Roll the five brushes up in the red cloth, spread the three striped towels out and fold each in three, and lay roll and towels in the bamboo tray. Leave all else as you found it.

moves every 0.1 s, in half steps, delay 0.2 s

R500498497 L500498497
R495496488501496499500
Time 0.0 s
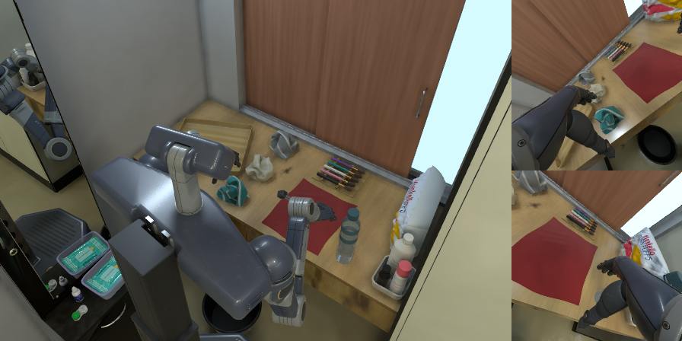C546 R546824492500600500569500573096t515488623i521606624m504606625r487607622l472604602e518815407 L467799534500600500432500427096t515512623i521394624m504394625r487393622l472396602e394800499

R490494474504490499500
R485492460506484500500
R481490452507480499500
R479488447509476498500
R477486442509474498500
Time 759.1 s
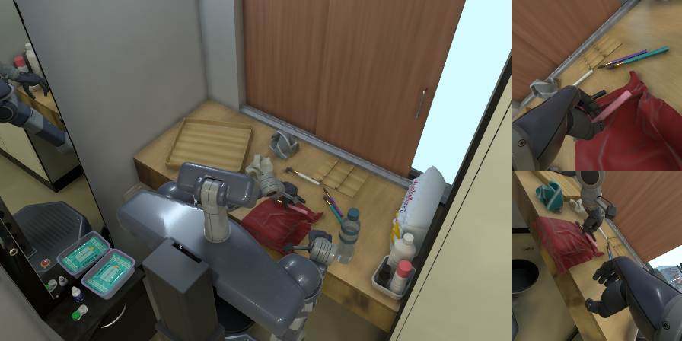C546 R543832469501600509509491599040t515519624i521574626m504574625r488575622l472577609e518843399 L525852538499600501438501422009t515465624i521441626m504441625r487443622l473445609e437829503

L505510487504508504500
L506510489504506504500
L503510492503504503500
L500510497
L497510500
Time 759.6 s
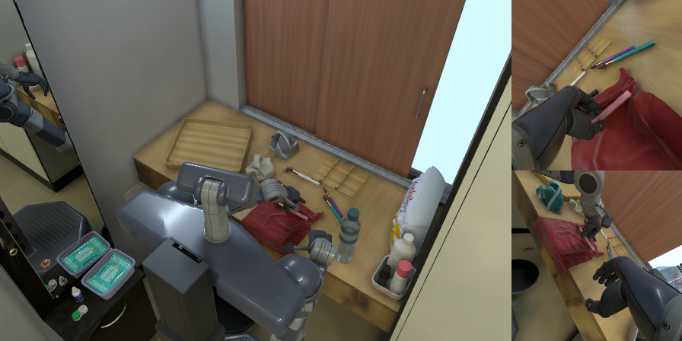C546 R543832469501600509509491599040t515519624i521574626m504574625r488575622l472577609e518843398 L527856535495600505433501426009t515465624i521441626m504441625r487443622l473445609e438830502

L499508499t499489497
L499504499t501488497i500508498m500503499
hold
L499500499t501492497i500504498m500501499r500500499l499497500
Lt500500499i500498499m500496500r500496500l500493500
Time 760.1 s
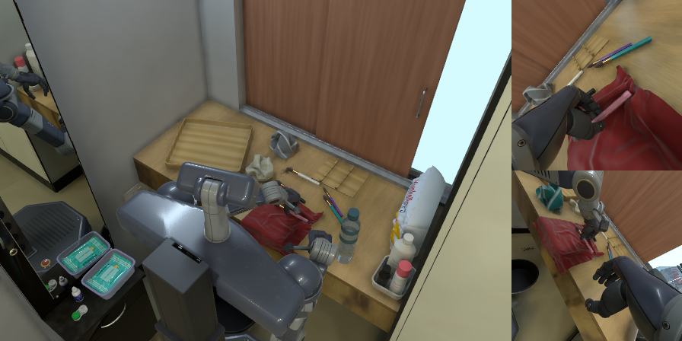C546 R543832469501600509509491599040t515519624i521574626m504574625r488575622l472577609e518843398 L527858535495600505432501426009t515465625i521441626m504441625r487444622l473445609e437830501

Lt499506500i500494499m500494500r500493500l499490500
Lt499507500i500494500m500494500r500495500l500492500
Lr500494500l500494500
hold
hold
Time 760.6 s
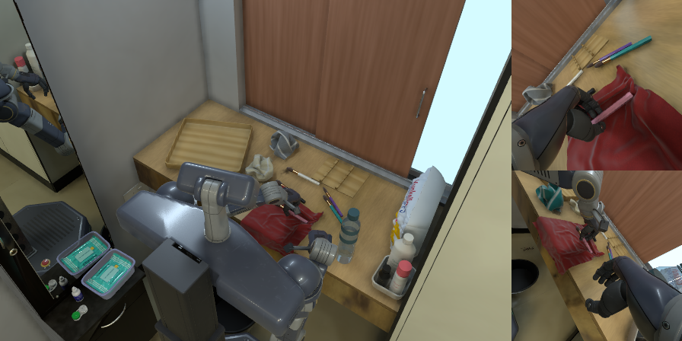C546 R543832469501600509509491599040t515519624i521574626m504574625r488575622l472577609e518843398 L527858535495600505432501426020t515470624i521435625m504435625r487437622l472435609e437830501

Ll500499500
Li500501500
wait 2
L499492499
L499482499t500503500i500496500m500496500r500496500l500496500
L500470497
L500460500t500503500e506484522
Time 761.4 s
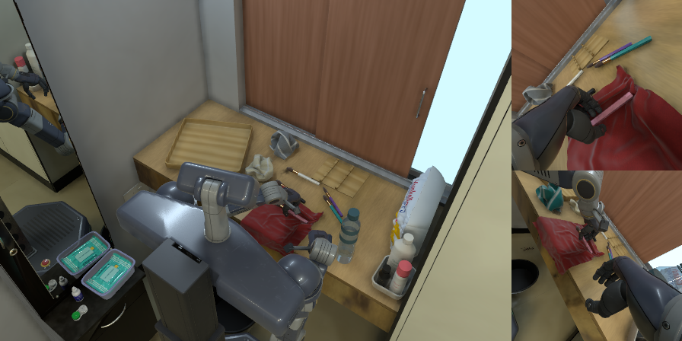C546 R543832469501600509509491599040t515519624i521574626m504574625r488575622l472577609e518843399 L527857535495600505432501426023t515472624i521435626m504434625r487434622l472432609e437830502

L502458509e509480527
L505462520e511478527
L509466537497498497500e514474528
L516470556496496496500e517470531
L521474570496496496500e522466534
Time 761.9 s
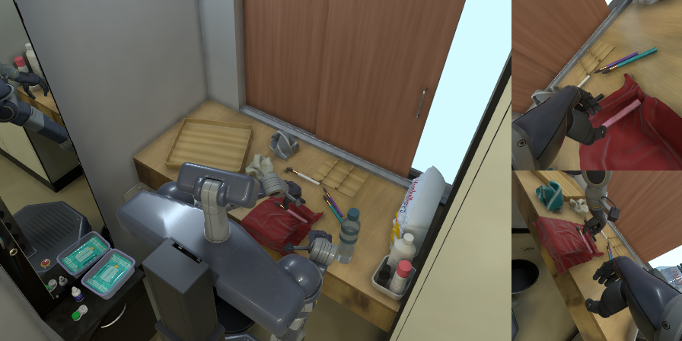C546 R543832469501600509509491599040t515519624i521574626m504574625r488575622l472577609e518843398 L528847539496600505432501426030t515476624i521431626m504431625r487430622l472429609e440824509

L523476579496496496500e525462534
L524480580497496494500e525462531
L523486579497494494500
L522494575
L524504568501496499500
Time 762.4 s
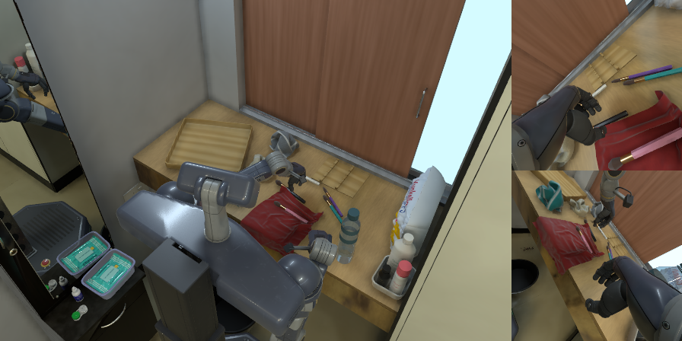C546 R543833469501600509509491599040t515519624i521574626m504574625r488575622l472577609e518843399 L534841559500600500436500424030t515476624i521431626m504430625r487430622l472429609e447814517

L524512565501494499500
L524516565501494499500
L524518565
L521516559503496500500
L511510536
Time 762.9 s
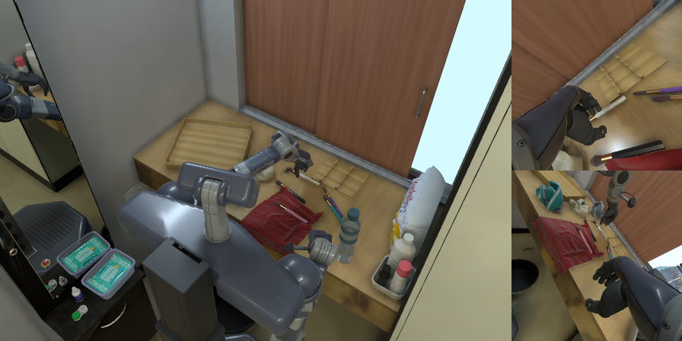C546 R543832469501600509509491599040t515519624i521574626m504574625r488575622l472577609e518843399 L540843577500600499439500421030t515476624i521431626m504430625r487430622l472429609e456807520

hold
hold
L497500497501500499500
L499502499t500499500i500501500r500502500l500501500
L499512499m500502500
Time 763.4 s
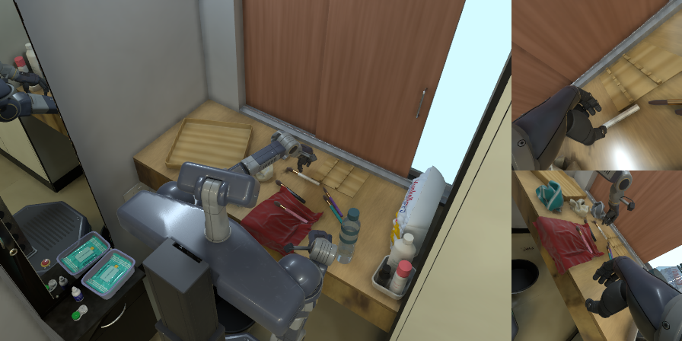C546 R543832469501600509509491599040t515519624i521574626m504574625r488575622l472577609e518843398 L544845585500600500440500420030t515476624i521431626m504430625r487430622l472429609e462802521

L500522497
L500528497
L500528497
L500528497
L500526497
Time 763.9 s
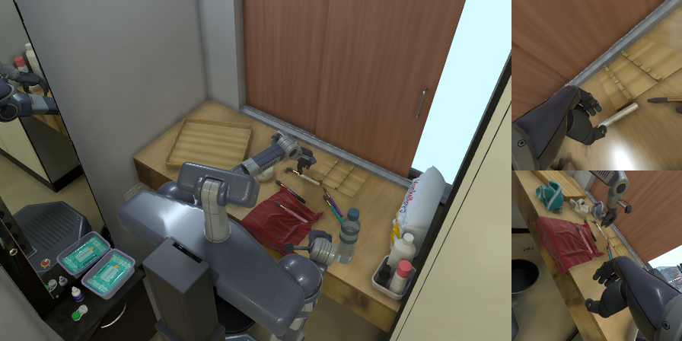C546 R543833469501600509509491599040t515519624i521574626m504574625r488575622l472577609e518843398 L544851585501600500440501420028t515475624i521432626m504432625r487432622l472429609e463803520

L499520499
L499514499
L499512499
L499510499
L499506496
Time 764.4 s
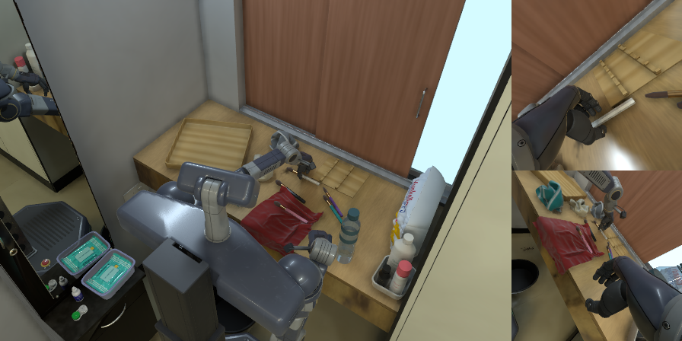C546 R543832469501600509509491599040t515519624i521574626m504574625r488575622l472577609e518843399 L544857585501600500440501420028t515475624i521432626m504432625r487432622l472429609e463805519

hold
hold
Lt501500500
L499498499t501496500i500506500m500505500r500506500l500505500
hold
Lt500496500i500506500m500505500r500506500l500505500
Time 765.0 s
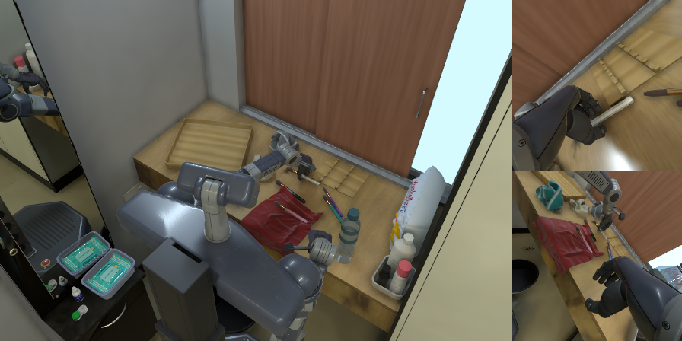C546 R543832469501600509509491599040t515519624i521574626m504574625r488575622l472577609e518843398 L544858585501600500440501420026t515474624i521433626m504433625r487433622l472430609e464805518

Lt500496500i500506500m500505500r500506500l501505500
Li500506500m500505500r500506500l501505500
Lt500496500i500506500m500505500r501506500l500505500
Lt500496500i500507499m500505500r501506500l500505500
Lt500501500i500501499m500505500r500501499l500505500
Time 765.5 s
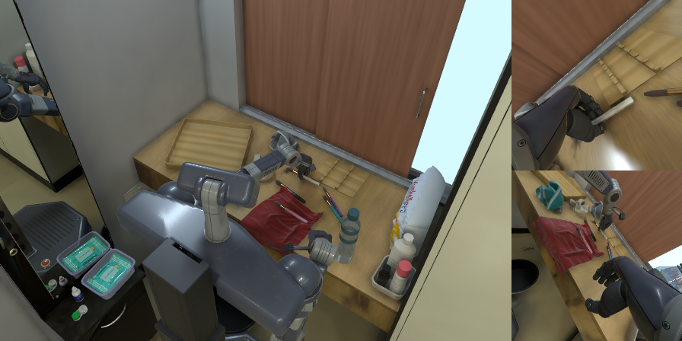C546 R543832469501600509509491599040t515519624i521574626m504574625r488575622l472577609e518843399 L544858585501600500440501420012t515469624i521442626m504442625r487443622l473439609e464805518

Lt500497499i500503499m500501500r500502499l500507500
Lt500492498i499504499
Lt501486497i499506499m500500499
Lt501486496i499507497m501502498
L499500499r500502499
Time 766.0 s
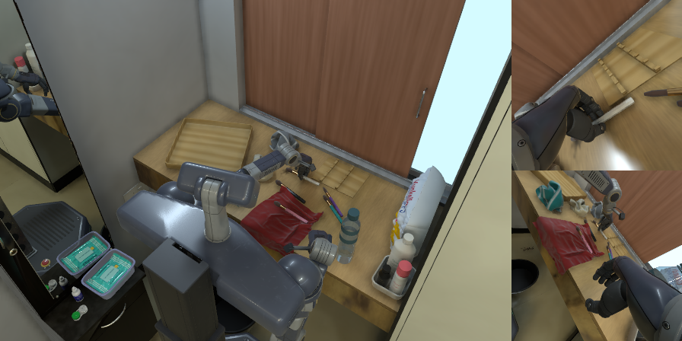C546 R543832469501600509509491599040t515519624i521574626m504574625r488575622l472577609e518843399 L544858585501600500440501420010t515469625i521444626m504443626r487445622l472447609e464805518

Li500508497
hold
hold
L499490499
L497482497
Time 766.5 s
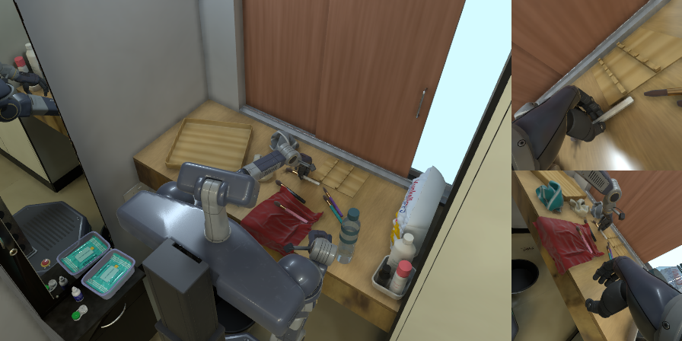C546 R543832469501600509509491599040t515519624i521574626m504574625r488575622l472577609e518843399 L544858585501600500440501420010t515468624i522444626m504443625r487445622l472447609e464805518

L497474494e491494508
L495472488501500499500e484498509
L490466477504500496500
L485464465509502492500
L481466455510502491500
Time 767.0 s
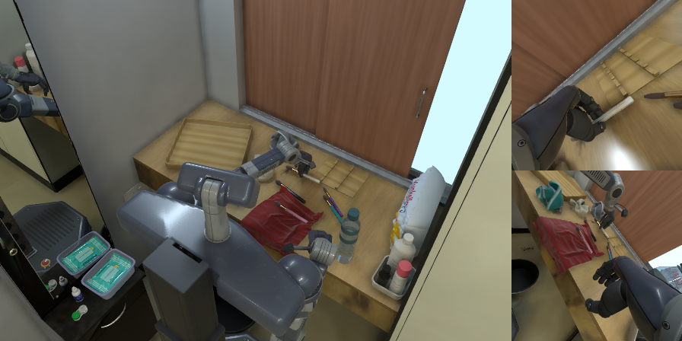C546 R543832469501600509509491599040t515519624i521574626m504574625r488575622l472577609e518844399 L543852583502600502440503420010t515468624i522444626m504443625r487445622l472447609e459806520

L478470449512502492500
L477478445512504492500
L476486438512504489500
L475494434513502488500
L474498432515502489500
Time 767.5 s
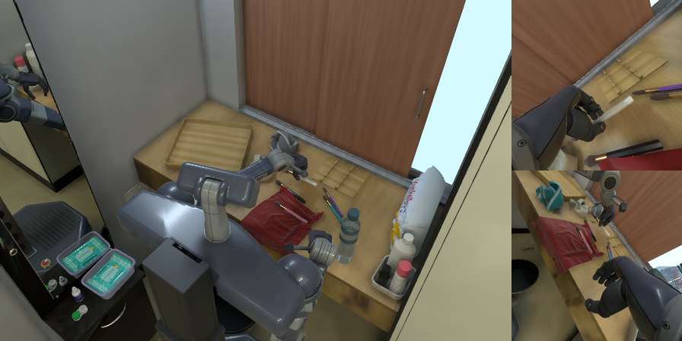C546 R543833469501600509509491599040t515519624i521574626m504574625r488575622l472577609e518844399 L537845569512598514439518423010t515468624i522444626m504443625r487445622l472447609e444819514

L475500431515504489500e457548444
L475500431513504488500e459546437
L475500431513504488500e464546427
L474502432515502489500
L476502435515502489500
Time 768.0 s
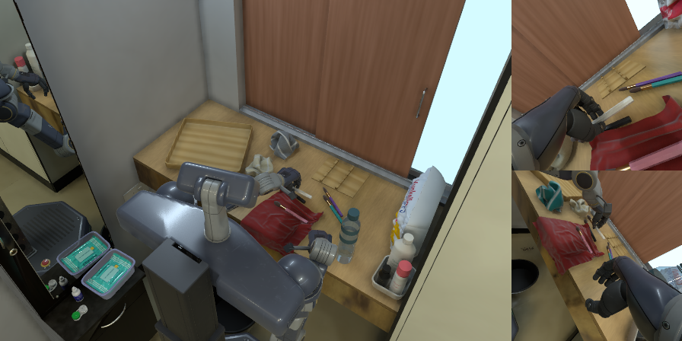C546 R543832469501600509509491599040t515519624i521574626m504574625r488575622l472577609e518843399 L531844551524593527440536428010t515468624i522444626m504443625r487445621l472447609e432834496

L479506441512504489500
L483510451509502492500
L486516461506502495500m499502500r501503499
L489520470507502496500
L491520475507500496500
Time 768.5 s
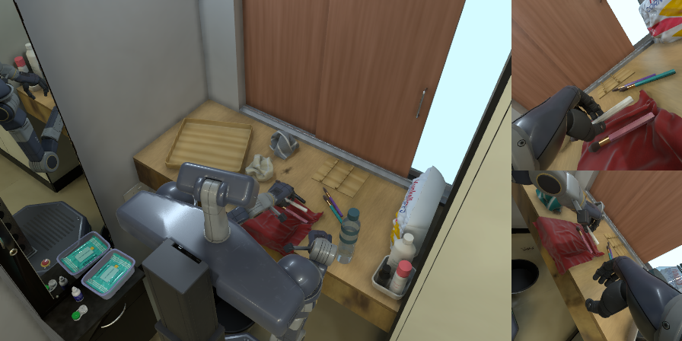C546 R543832469501600509509491599040t515519624i521574626m504574625r488575622l472577609e518843399 L526847537532588536443548434010t515468624i522444626m504443625r487445621l472447609e429843467

L493520477504500496500
L493522477504502496500
L494514484
L496504493501500499500
hold
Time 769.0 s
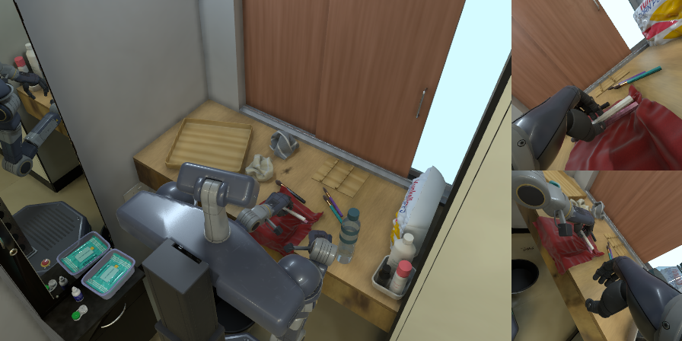C546 R543832469501600509509491599040t515519624i521574626m504574625r488575622l472577609e518843399 L524852531536585539444553437009t516468624i522443626m503444625r488446621l472447609e436842444

hold
L501506499501498501500
L506512497503498503500
L506512497503498503500
L506512497503498503500e509498495
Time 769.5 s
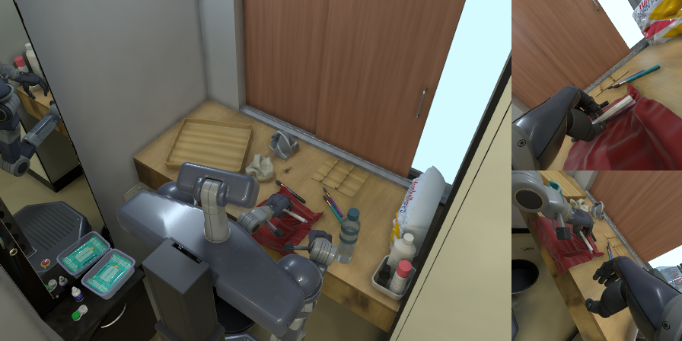C546 R543833469501600509509491599040t515519624i521574626m504574625r488575622l472577609e518843399 L524853531535585541444553437009t516468624i522443626m503444625r488446621l472447609e436842443

L503512497
L500508497t499488497m501502499r500502499
L499506499
L497506500
Lt501487496i499509497m500503498r500501500l500502500
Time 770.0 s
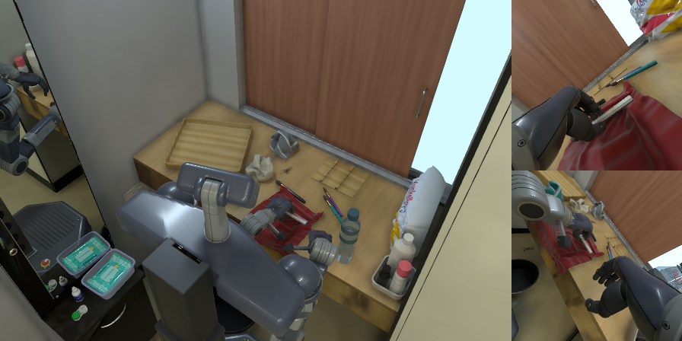C546 R543833469501600509509491599040t515519624i521574626m504574625r488575622l472577609e518843399 L525856531533585542444553437010t515468625i522444626m504444625r488446621l472447609e437841441

hold
L500500500t500490497i499506498m500501499r500499500l500498500
L501500501t500496499i500500499m500498500r500496500l500492500
L501498501t500502500i500493500m500494500r500493500l500490500
L501498501i500493499m500494500r500492500l500489500
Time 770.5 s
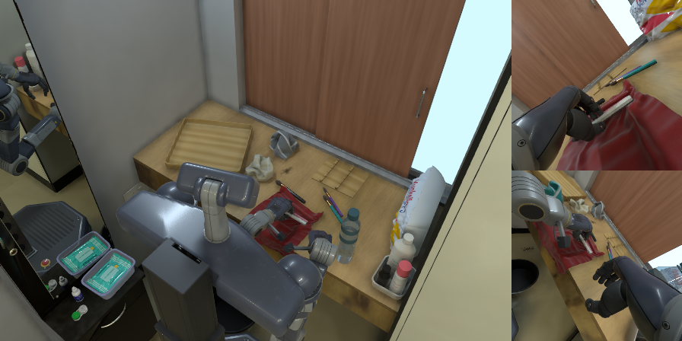C546 R543833469501600509509491599040t515519624i521574626m504574625r488575622l472577609e518843399 L526856531533585542444553437010t515467624i521442626m504442625r488444622l472446609e437841442

Lt499503500m500495500l500492500
Li500498499m500498500
L499498499
Lt500506500i500497500m500496500r500496500l500496500
L497494497t500507500
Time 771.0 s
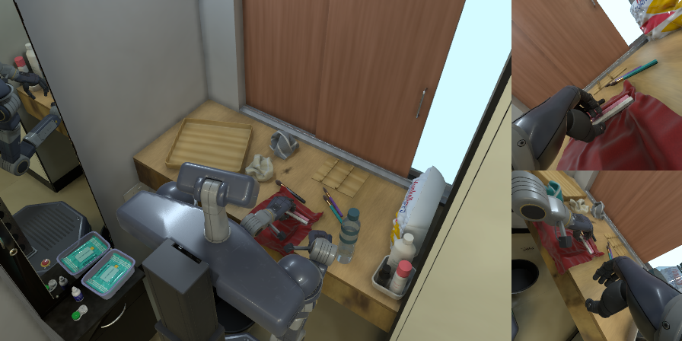C546 R543832469501600509509491599040t515519624i521574626m504574625r488575622l472577609e518843399 L526856532533585542444553437018t515469624i521436625m504436625r487436622l472434609e437842443

L495492494t500507500m500497500
L495490494
L495488494t500501500i500499500m500499500r500499500l500498500
L496480496t500499500
L497472497
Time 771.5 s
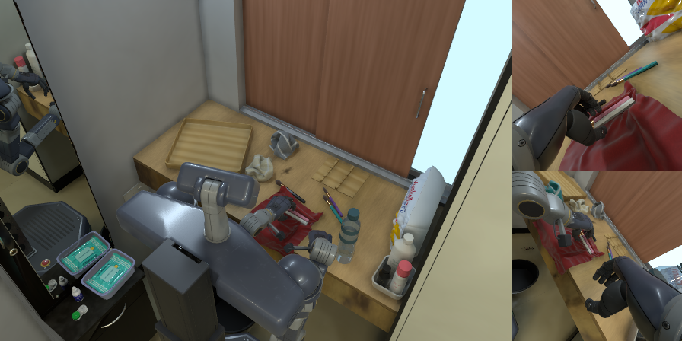C546 R543832469501600509509491599040t515519624i521574626m504574625r488575622l472577609e518843399 L525854531533585542444553437029t515476624i521433625m504433625r487432622l472430609e437841441

L499468499
L499470499
L499482499
hold
hold
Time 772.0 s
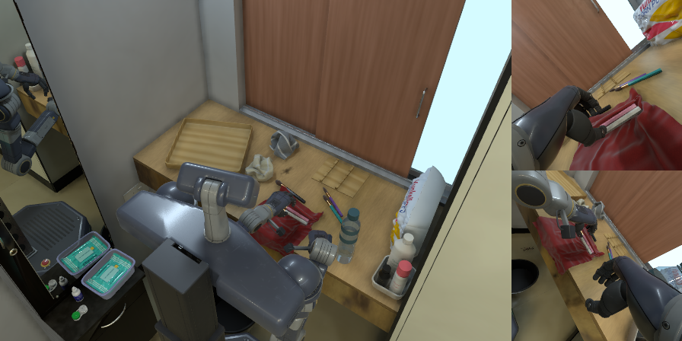C546 R543833469501600509509491599040t515519624i521574626m504574625r488575622l472577609e518843399 L525847531533585542444553437028t515475624i521432625m504432625r487431622l472429609e436842445

hold
L502492509494502503500
L501492518490502507500e437506651
L493498525490502509500e444492650
L500492524488502508500e472478627
L504484531484502512500
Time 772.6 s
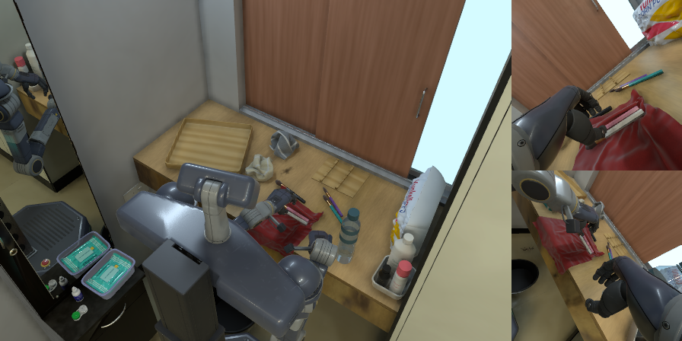C546 R543832469501600509509491599040t515519624i521574626m504574625r488575622l472577609e518843399 L525847533531587539442550435028t515475624i521432625m504432625r487431622l472429609e429843461

L507480540481504515500
L508482544481506515500
L508486544481504515500
L511492544481504515500
L513498545484504515500
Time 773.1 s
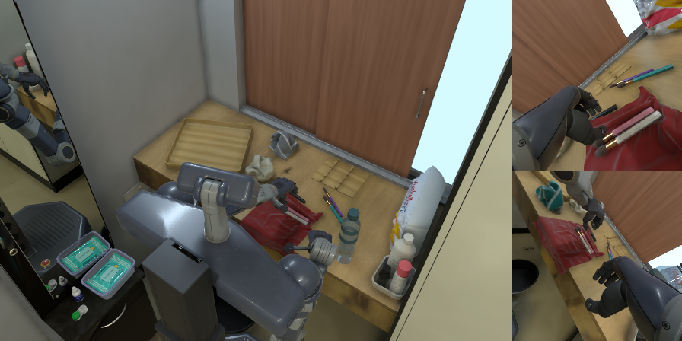C546 R543832469501600509509491599040t515519624i521574626m504574625r488575622l472577609e518843399 L526844542521595524435532431028t515475624i521432625m504432625r487431622l472429609e427834495

L515504546485502513500
L516508548484502515500
L516510548485504516500
L514508542488504514500e533454540
L507502523493500507500
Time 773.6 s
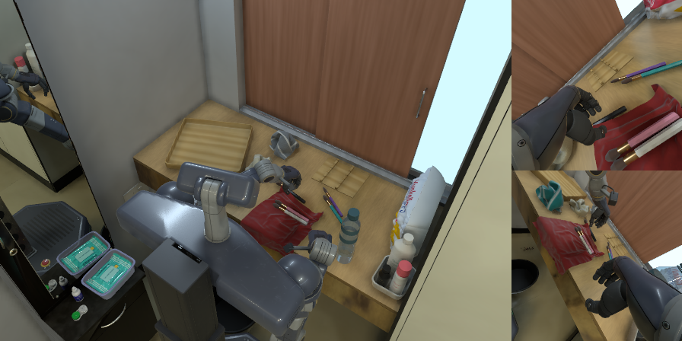C546 R543832469501600509509491599040t515519624i521574626m504574625r488575622l472577609e518843398 L530845556506600505430507429028t515475624i521432625m504432625r487431622l472429609e438818515

hold
L499498499
hold
L502502496t500497500i500503500m500503500r500503500l500503500
L509508489t501496500i500501500m500501500
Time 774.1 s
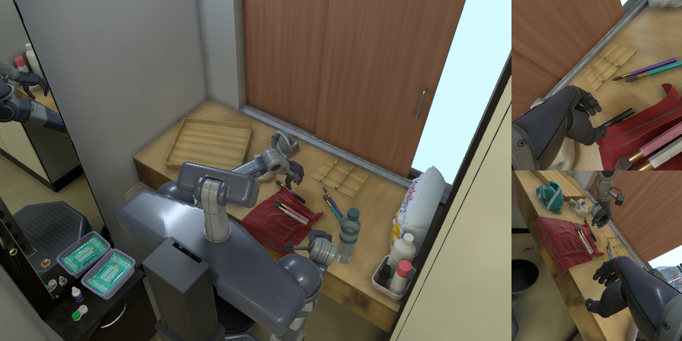C546 R543832469501600509509491599040t515519624i521574626m504574625r488575622l472577609e518843398 L531845560501600500429501430028t515475624i521432625m504432625r487431622l472429609e440815518

L518514481t500497500i500502500m500502500
L521516476t500496500i500501500
L521518476t501492498i500505499m500503499
L518518478t500498500i500501500m500501500
L518518481t500503500i500499500
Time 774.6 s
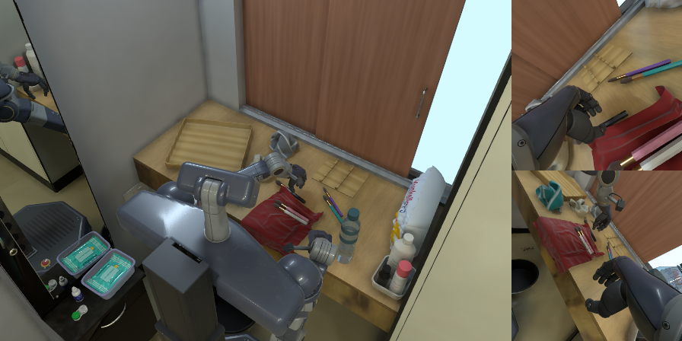C546 R543833469501600509509491599040t515519624i521574626m504574625r488575622l472577609e518843398 L535848557501600500429501430022t515471624i521434625m504434625r487434622l472432609e442816517

L512516486t499505501i500498501
L509516489
L505516493
L503516494
L503514497
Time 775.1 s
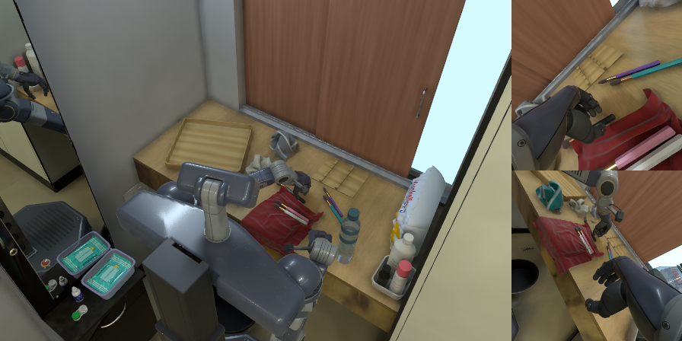C546 R543832469501600509509491599040t515519624i521574626m504574625r488575622l472577609e518843398 L539854553501600500429501430022t515472624i521435626m504435625r487434622l472432609e445818514

L501510499
L499508499
L499506499
L499502499
L500500497
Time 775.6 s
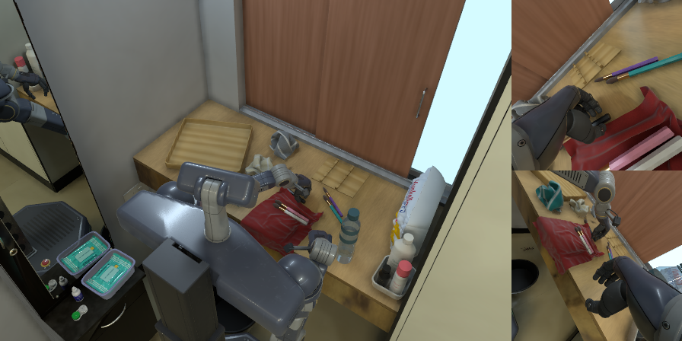C546 R543832469501600509509491599040t515519624i521574626m504574625r488575622l472577609e518843398 L540857553501600500429501430022t515472624i521435626m504435625r487434622l472432609e445819513

Lt500495500i500506500m500505500r500505500l501505500
hold
Li500506500m500505500r500505500l500505500
Lt500496500i500506500m500505500r500505500l500505500
Lt500501500i500501499m500505500r500505500l500505500
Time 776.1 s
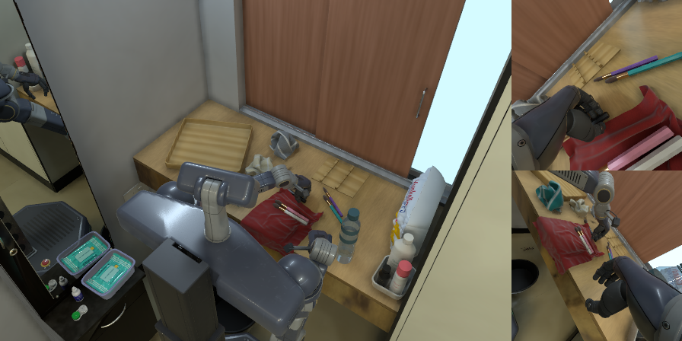C546 R543832469501600509509491599040t515519624i521574626m504574625r488575622l472577609e518843398 L540858553501600500429501430013t515468624i521440626m504439625r487439622l473437609e445819513

Lt500499500i500503499m500501500r500507500l500506500
Lt501492498i499506498m500502499r500506500l500507500
Lt501486496i499509498m500503498r500504499l500505500
Lt501483495i499510497r501504498
Lt501483495
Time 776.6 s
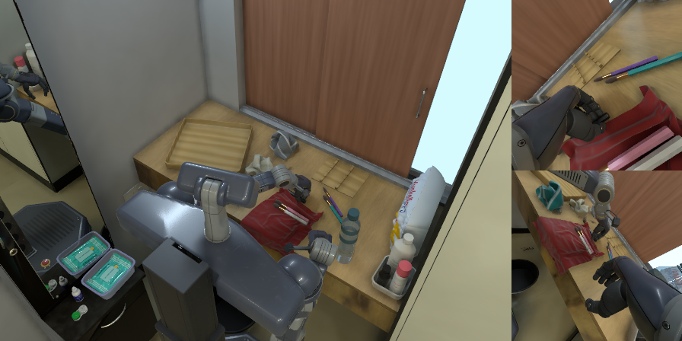C546 R543832469501600509509491599040t515519624i521574626m504574625r488575622l472577609e518843398 L540858553501600500429501430011t515469625i521443626m504443625r487445622l472446609e445819513

hold
Lm501503499r500502499
hold
Lt501483495
hold
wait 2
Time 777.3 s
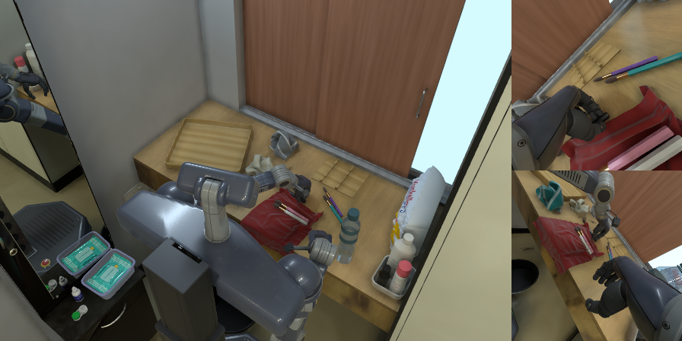C546 R543832469501600509509491599040t515519624i521574626m504574625r488575622l472577609e518843398 L540858553501600500429501430010t515468625i521443626m505443625r487446622l472447609e445819513

hold
L501498501
L503494503
L503488503
L501484501
L501480501
L501478501
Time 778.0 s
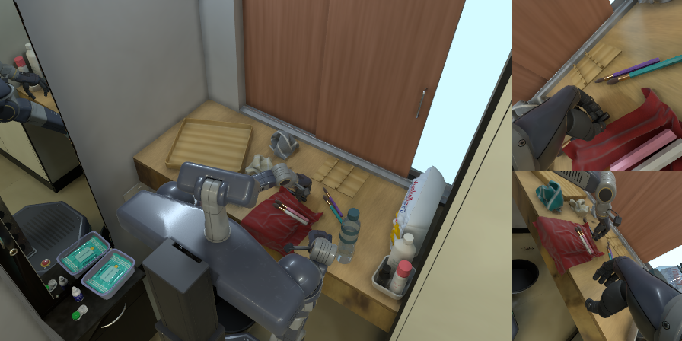C546 R543833469501600509509491599040t515519624i521574626m504574625r488575622l472577609e518843398 L540856553501600500429501430010t515468625i521443626m505443625r487446622l472447609e446818514

L500476500e501486513
L500476500
L499474496
L496474487501502499500
L493472477507500493500
